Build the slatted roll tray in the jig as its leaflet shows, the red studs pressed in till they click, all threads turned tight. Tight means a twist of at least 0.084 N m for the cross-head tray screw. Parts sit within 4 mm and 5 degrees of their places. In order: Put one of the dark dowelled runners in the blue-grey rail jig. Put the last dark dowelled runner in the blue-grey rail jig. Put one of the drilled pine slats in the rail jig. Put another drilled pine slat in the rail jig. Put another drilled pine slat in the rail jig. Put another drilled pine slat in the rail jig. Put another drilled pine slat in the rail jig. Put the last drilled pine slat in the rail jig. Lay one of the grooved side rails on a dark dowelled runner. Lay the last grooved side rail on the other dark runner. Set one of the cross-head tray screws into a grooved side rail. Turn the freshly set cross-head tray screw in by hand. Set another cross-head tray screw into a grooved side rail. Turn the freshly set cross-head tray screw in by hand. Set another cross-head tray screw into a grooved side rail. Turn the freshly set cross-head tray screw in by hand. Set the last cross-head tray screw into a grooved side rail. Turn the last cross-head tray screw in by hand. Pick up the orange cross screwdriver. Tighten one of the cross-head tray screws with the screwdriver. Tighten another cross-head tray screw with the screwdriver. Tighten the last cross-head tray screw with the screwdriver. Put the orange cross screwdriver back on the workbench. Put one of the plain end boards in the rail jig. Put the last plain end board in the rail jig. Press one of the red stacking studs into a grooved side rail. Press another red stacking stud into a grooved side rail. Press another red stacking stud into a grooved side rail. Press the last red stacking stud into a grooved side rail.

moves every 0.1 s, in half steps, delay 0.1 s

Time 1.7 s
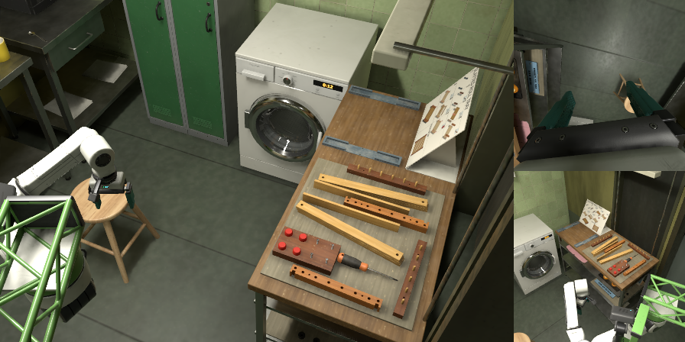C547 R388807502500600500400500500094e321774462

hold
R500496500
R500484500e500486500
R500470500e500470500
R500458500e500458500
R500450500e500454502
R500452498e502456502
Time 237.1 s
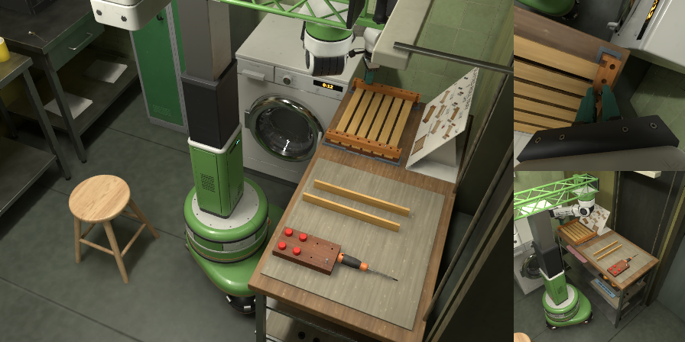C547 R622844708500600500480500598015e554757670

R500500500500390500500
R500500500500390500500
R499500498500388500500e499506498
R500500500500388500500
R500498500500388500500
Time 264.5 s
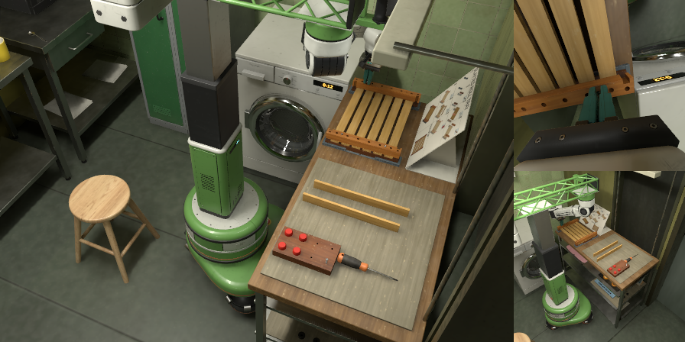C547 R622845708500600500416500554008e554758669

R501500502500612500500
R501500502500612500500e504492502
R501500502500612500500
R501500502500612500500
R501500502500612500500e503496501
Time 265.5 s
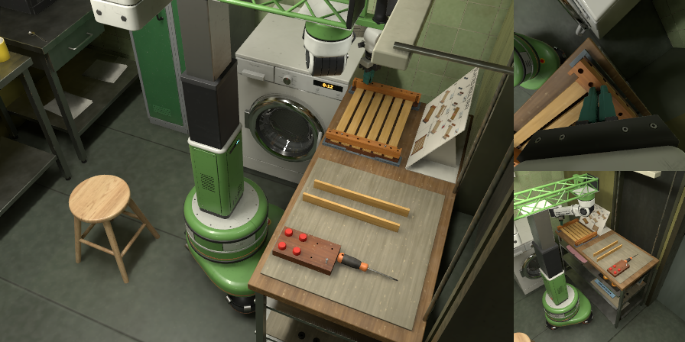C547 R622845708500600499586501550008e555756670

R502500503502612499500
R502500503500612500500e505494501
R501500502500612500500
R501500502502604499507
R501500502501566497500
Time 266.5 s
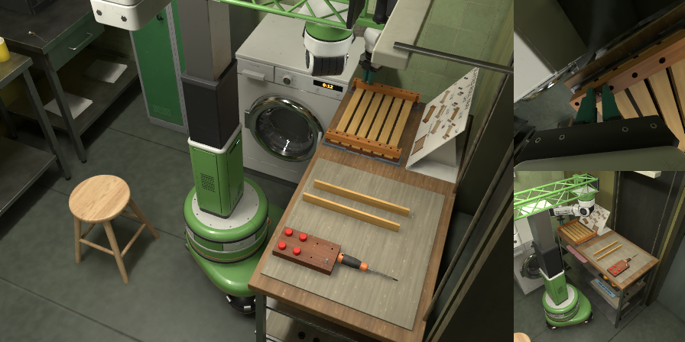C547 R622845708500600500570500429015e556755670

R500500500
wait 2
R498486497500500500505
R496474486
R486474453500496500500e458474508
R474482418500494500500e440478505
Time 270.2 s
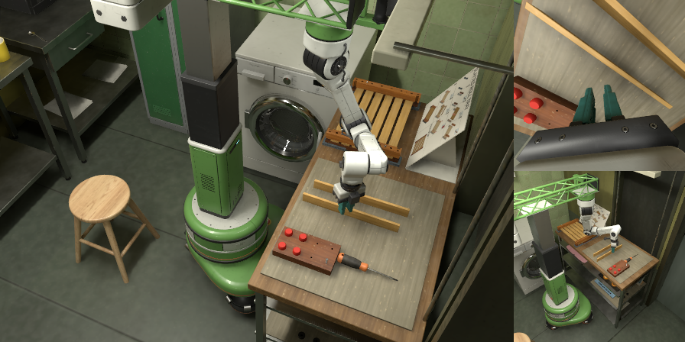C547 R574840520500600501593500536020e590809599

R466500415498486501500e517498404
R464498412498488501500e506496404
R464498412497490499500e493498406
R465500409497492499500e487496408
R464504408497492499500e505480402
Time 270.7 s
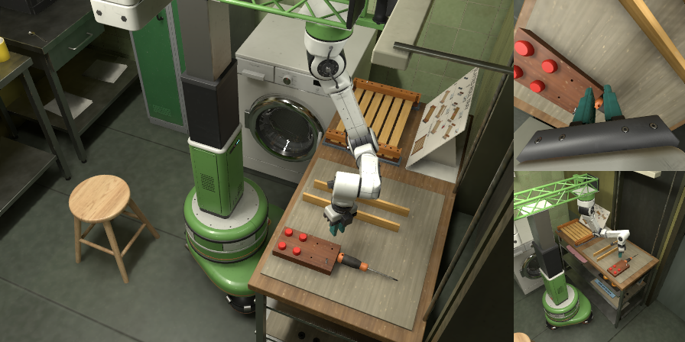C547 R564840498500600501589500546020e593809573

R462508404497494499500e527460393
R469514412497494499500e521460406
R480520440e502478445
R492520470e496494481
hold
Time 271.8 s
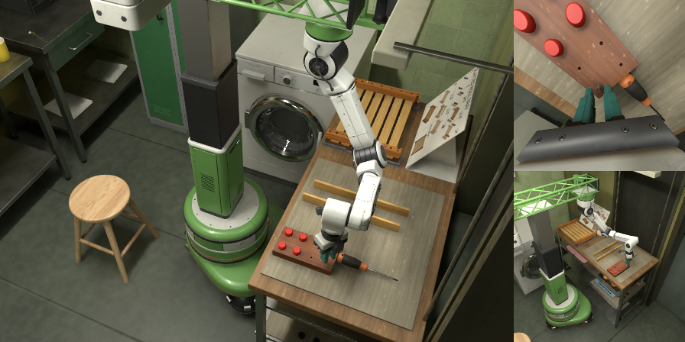C547 R556845478500600500586500551020e594802550

R500504500
R500504500
R500508500
hold
hold
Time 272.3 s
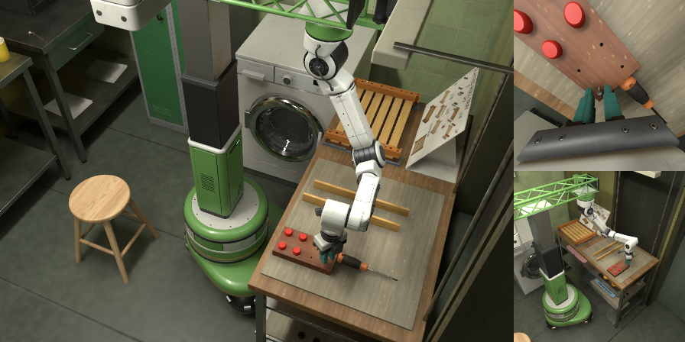C547 R555847478500600500586500551020e594803551

hold
R500500500500500500480
hold
hold
hold
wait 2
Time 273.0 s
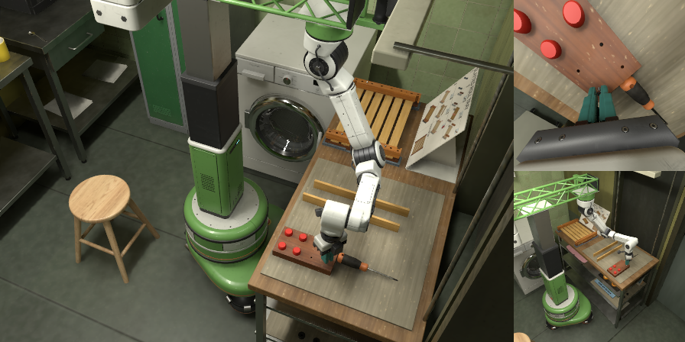C547 R555847478500600500586500551008e593803551

hold
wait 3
R500482500
R500464500
R502444503e530474480
R505432513e553458476
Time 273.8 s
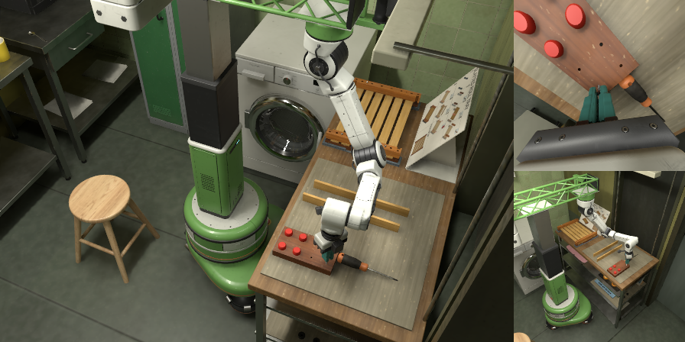C547 R556844478500600500586500551007e594802550

R522430545500496500500e577448501
R538442580500490500500e596444536
R553462606501482502500e604440569
R558482617503476501500e602434586
R558494621503466501500e594428600
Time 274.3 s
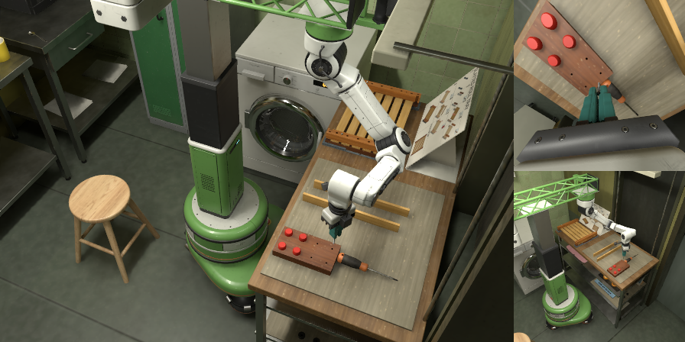C547 R563829492501600498582501557007e615789555

R559498623503458501500e569446620
R561498622502450503500e534474647
R560498620501444502500e506490664
R560498620503442501500e490486671
R559498619503440501500e473478674
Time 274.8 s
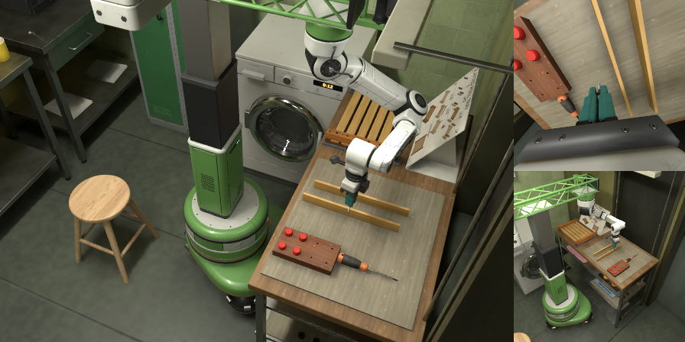C547 R579828524500600499554501584007e629778589

R557498620500438500500e454468678
R558496621500436500500e436456678
R560496620500436500500
R559498619501436502500
R558498617500434500500
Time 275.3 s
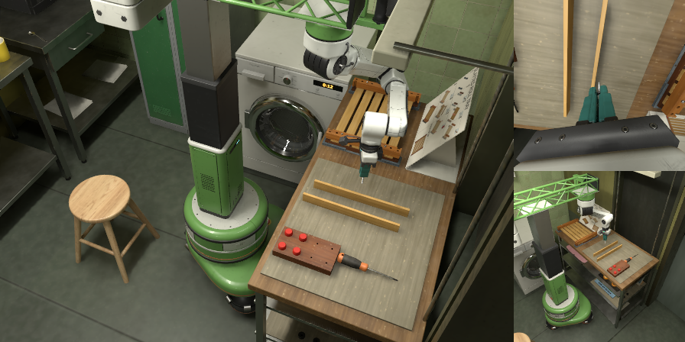C547 R594827555500600499501501600007e616768636

R558498617502434499500
R558496617502434499500
R558496617500432500500e373472568
R558498617500432500500
R559498619500432500500
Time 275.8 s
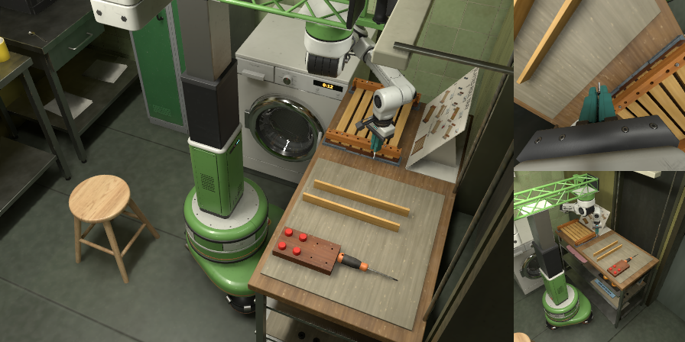C547 R610826586500600500443500582007e584757664

R560498618502434499500
R559498619502436499500
R558498617500436500500e452490510
R559496619500436500500e469490507
R560496618502438499500e481496504
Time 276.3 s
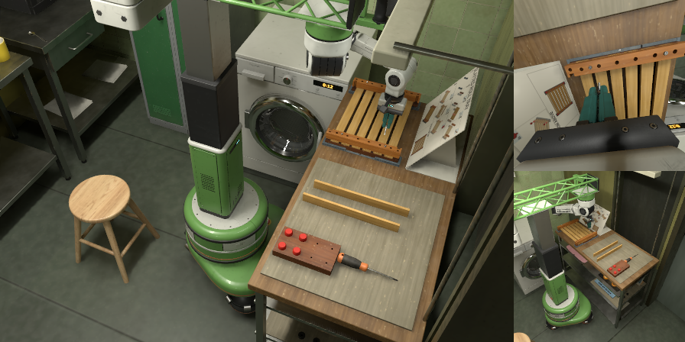C547 R625826618500600500406500535007e563753670

R560498618502440499500e493504500
R558498617502442499500e504500500
R558498617502442499500e518498499
R559496616502446499500e527498498
R560496618501452497500e537496496
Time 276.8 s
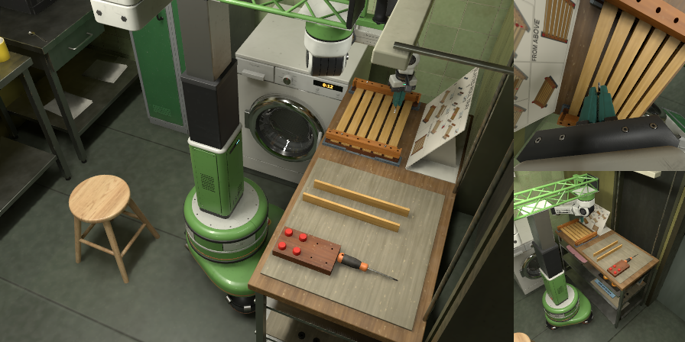C547 R641825649500600500402500480007e562753671

R559496619501460497500e544494495
R558498617502468499500e558492491
R558500610502478499500e570490489
R552502599502486499500
R538506573502492499500
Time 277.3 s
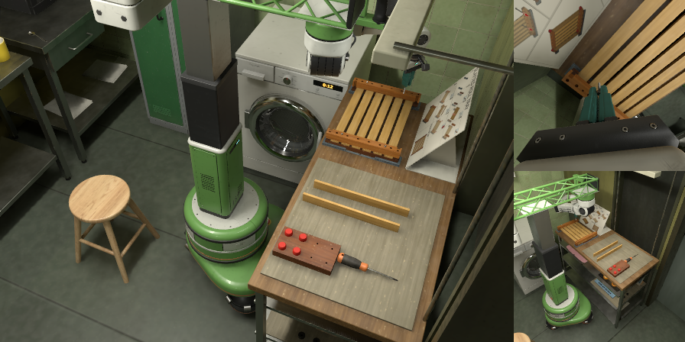C547 R656825680500600499415499448007e576751669

R523510542503496501500
R512508516
R505502504502500499500
hold
hold
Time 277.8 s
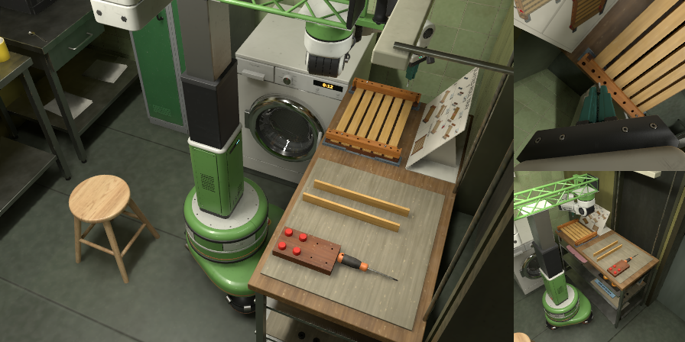C547 R662826691500600500417500444007e585751666

R502514496497500499500
R503528493495500499500
R504532495
R502528499
R499522498
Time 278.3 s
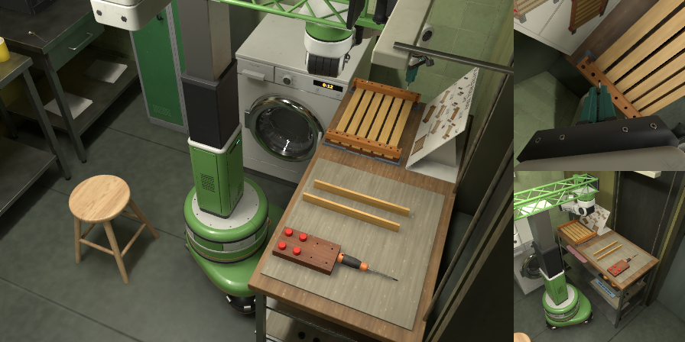C547 R662831690501600497417499444007e586754665

R499516498
R500512500
R500510500
R500506500
hold
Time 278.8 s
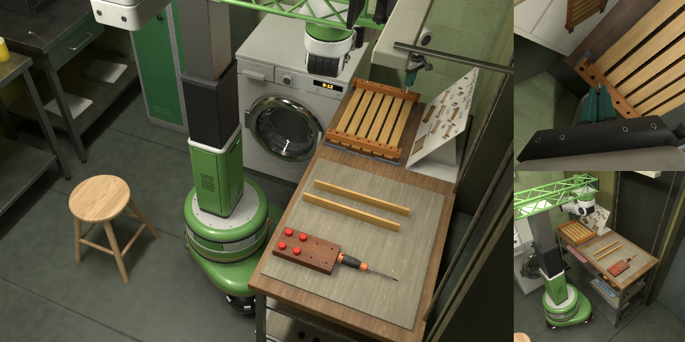C547 R662835690501600498417499444007e587756663

hold
hold
R500512500503500501500
R500524500504500502500
R499534498504500502500
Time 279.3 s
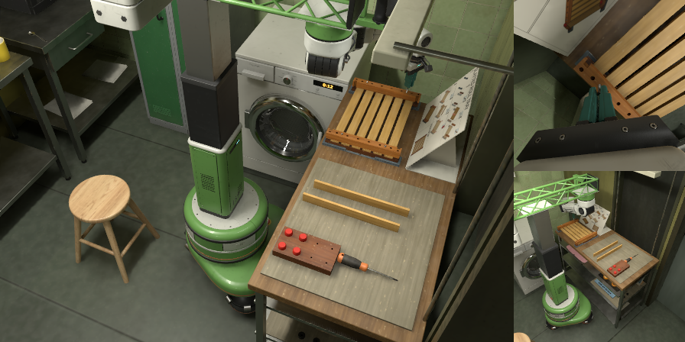C547 R662837690501600499417500444007e587757663

R500532500
R500524500
R500514500500508500500
R503506501501542497500e501496502
R503504501501580497500
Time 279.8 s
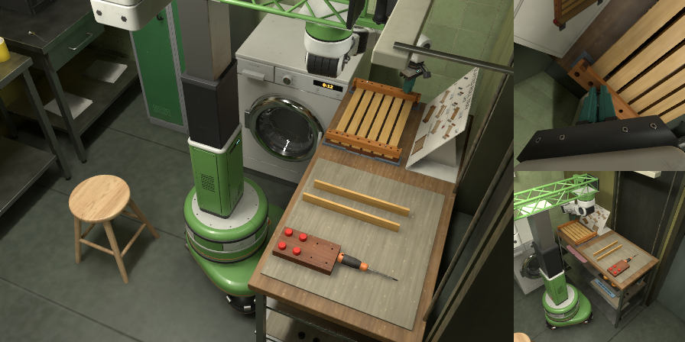C547 R662843690499600499414499448007e590760661

R503504501502602499500
R503504501502606499500
R503504501501606497500e501496502
R503504501499606498500
R503504501499608498500
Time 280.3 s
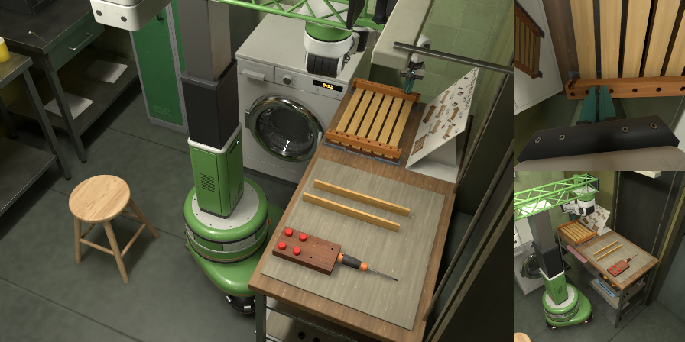C547 R662843690499600500406500535007e590758661

R503504501501608497500
R504504500501606497500
R504504500501606497500e503496501
R504504500501606497500
R504504500501608497500
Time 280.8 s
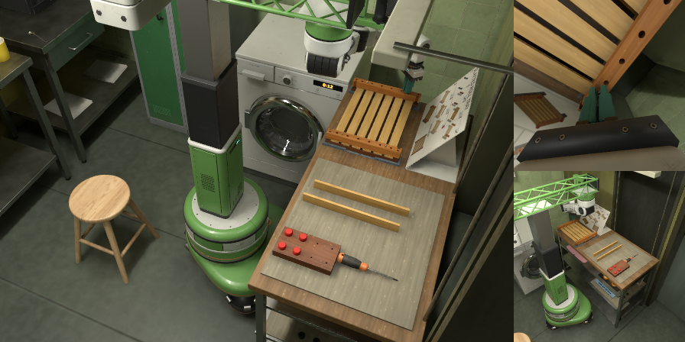C547 R662843690499600500476500597007e590758661

R504504500499608498500
R503504498499606498500
R505504497501606497500e504498502
R505504497501606497500
R505504497499608498500
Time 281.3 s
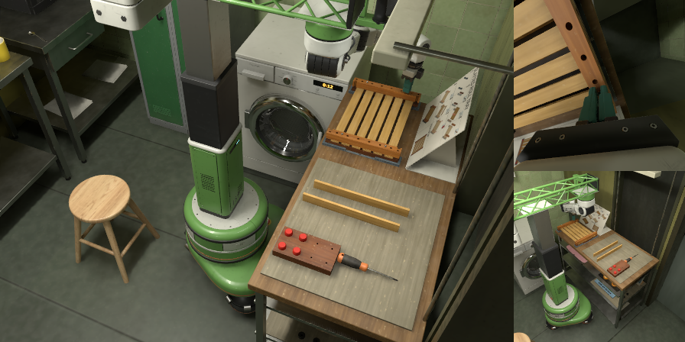C547 R662843690500600500566500576007e590757661

R503504498499608498500
R502504496499606498500
R502504496499606498500e503496501
R502504496500606500500
R502504496500608500500
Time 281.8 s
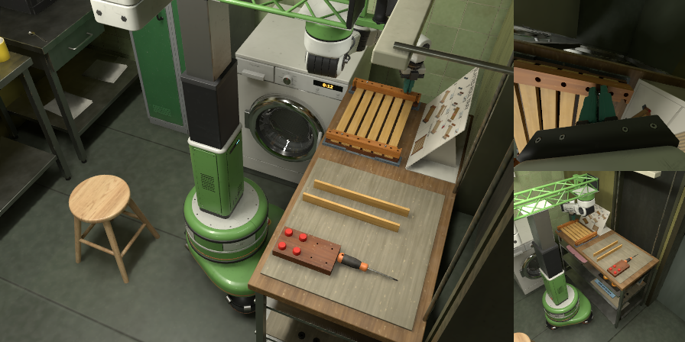C547 R662843690500600500599500489007e590757662

R502504496499608498500
R502504496499600498510
R501504497500564500508
hold
hold
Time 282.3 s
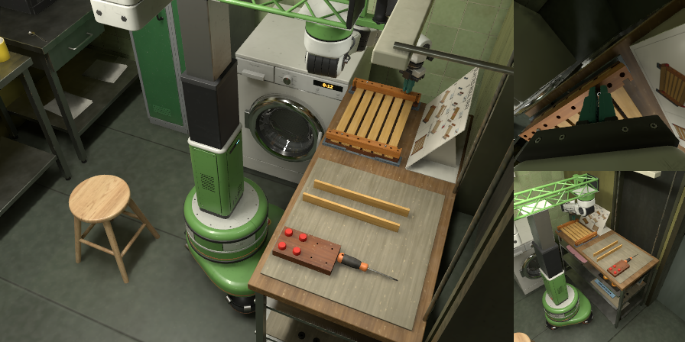C547 R662843690500600500565501424007e590757661

hold
hold
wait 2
R499498498500458500500e499494503
R499498498500416500500
R500498500500396500500
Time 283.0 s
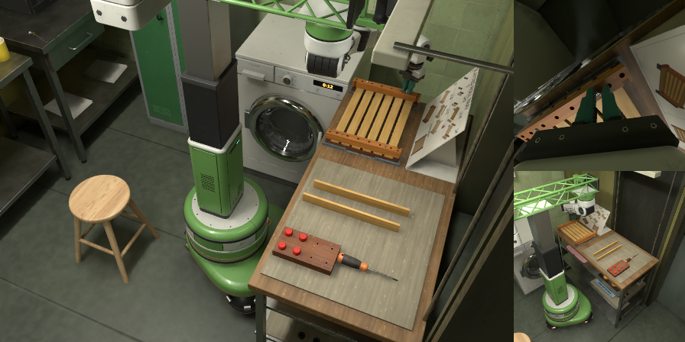C547 R662844690500600500573500431015e590757661

R500500500500394500500
R500500500500394500500e500498500
R500500500500394500500
R500498500500396500500
R499500498500396500500
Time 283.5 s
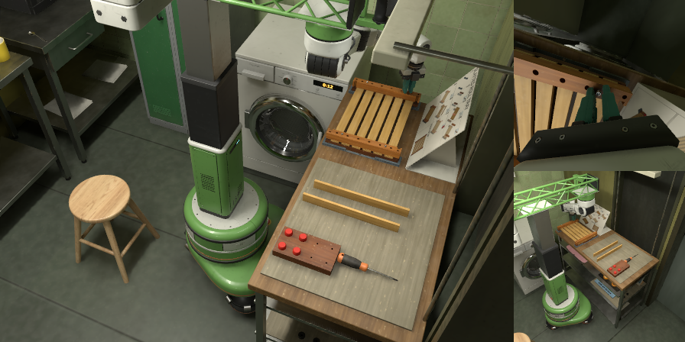C547 R662844690500600500598500520015e590757661

R500498500500394500500e500498500
R500498500500394500500
R500498500500394500500
R499500498500394500500
R498500501500394500500e501498502
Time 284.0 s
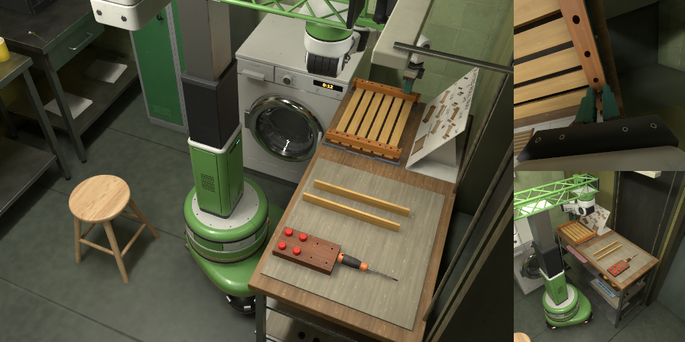C547 R662844690500600500540500592015e590758661

R500500500500396500500
R501498502500396500500
R500500500500394500500
R500500500500394500500
R500498500500394500500e500498500
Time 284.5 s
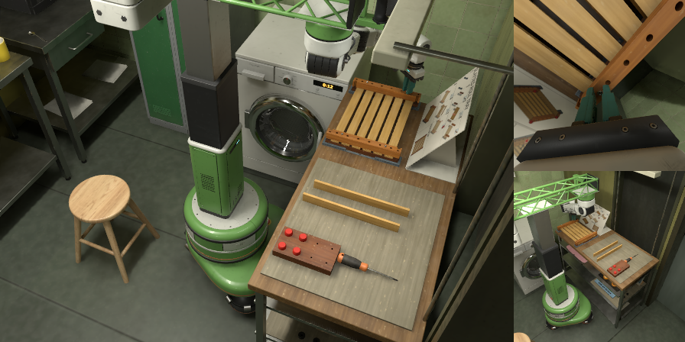C547 R662844690500600500448500585015e590758661

R499498498498394501500
R500498500500394500500
R499500498500396500500
R499500498500396500500e498500501
R498500501500394500500
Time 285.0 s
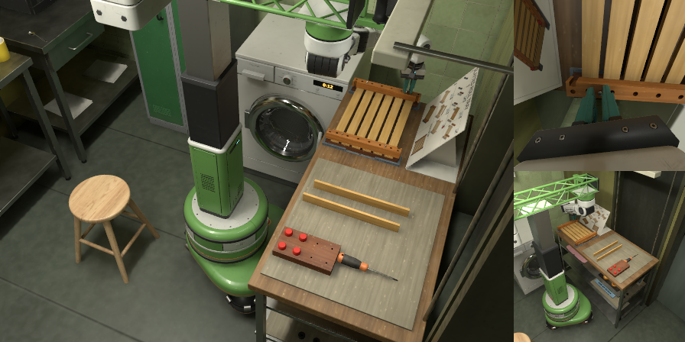C547 R662844690500600500400500506015e590759661

R501498502500394500500
R500500500500394500500
R499500498500394500500e498500501
R500498500500394500500
R500498500500402500500
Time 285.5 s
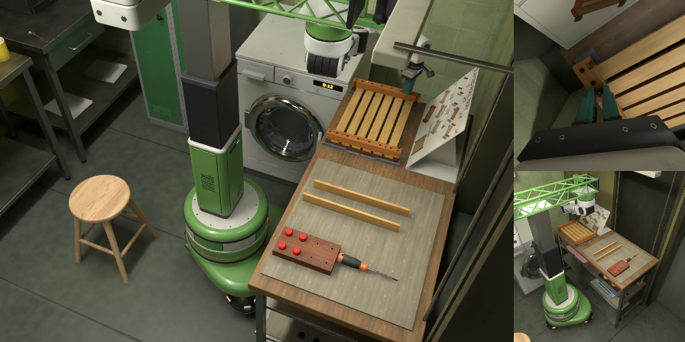C547 R662844690500600500439500421015e590760661

R499500498500438500500
hold
R500498500500496500500
R500500500500500500491
hold
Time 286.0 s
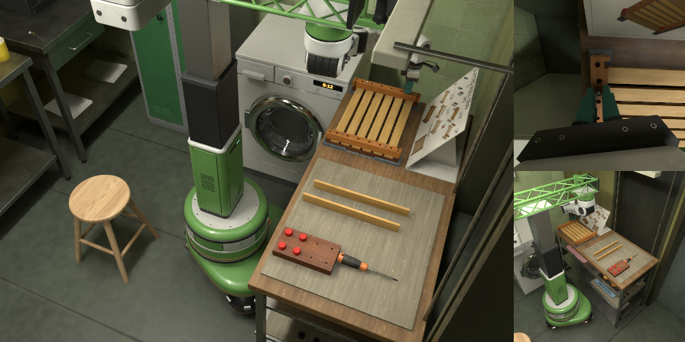C547 R662844690500600500481500402015e589760660

hold
hold
R500498500
hold
hold
R500498500500500500497
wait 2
R500498500500542500500
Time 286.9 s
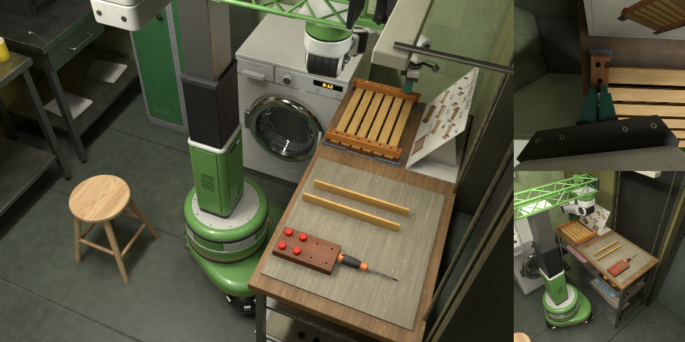C547 R662844690500600500481500402008e589760660

R500498500499586498500e499494503
R500498500499604498500
R500498500500604500500
R500498500502606499500
R500498500500606500500e501494502
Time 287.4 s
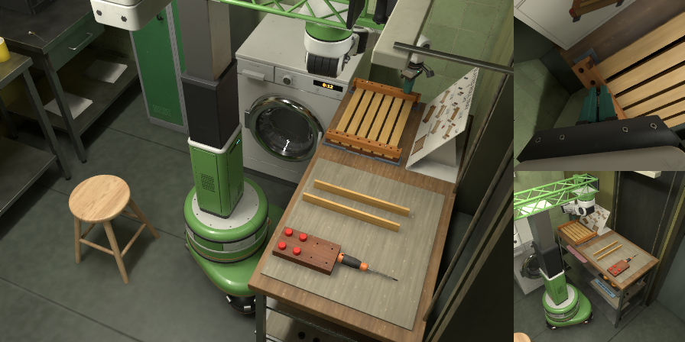C547 R662844690500600500424499436008e589760661

R500498500500606500500
R503498501500606500500
R503498501499606498500
R503498501499606498500e501492502
R503498501501604497500
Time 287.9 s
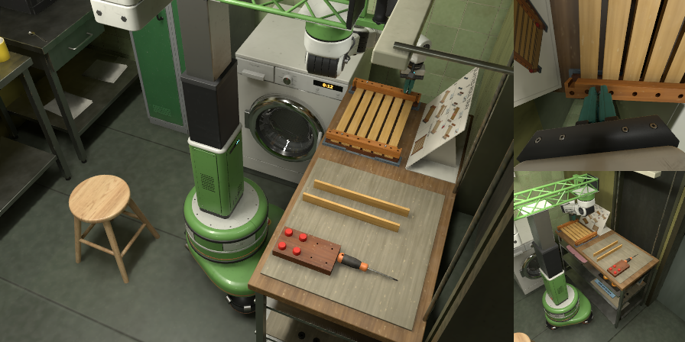C547 R662844690499600499404500526008e590759661

R503498501502604499500
R503498501502606499500
R504498500499606498500
R504498500499606498500e503494501
R504498500501606497500
